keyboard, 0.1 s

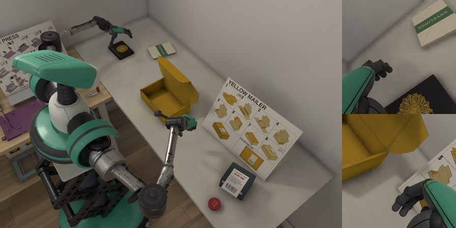R 52 1131 775, -2 100 0, 53 1 85, 32, tips 15 23 124, 24 70 125, 6 70 125, -10 40 66, -21 39 59. L -333 1191 1509, 1 100 0, -80 0 -60, 96, tips 15 32 110, 21 -125 111, 4 -125 112, -12 -126 109, -29 -119 90. Base. Camera 2061, -1 79 61, 100 1 0

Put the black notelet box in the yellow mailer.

R> x1 L> f4
